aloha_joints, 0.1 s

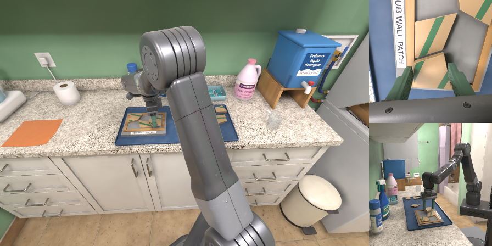R joints -68 44 69 0 67 -67, 338 508 930, 0 0 -100, 71 71 0, 54. Torso joints 418. Camera -99 48 1466, 62 41 -67, 55 -84 0
[-1.181, 0.767, 1.209, 0.002, 1.163, -1.173, 0.49, 0.418]

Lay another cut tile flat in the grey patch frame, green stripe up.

[-1.181, 0.774, 1.217, 0.002, 1.149, -1.173, 0.40, 0.418]
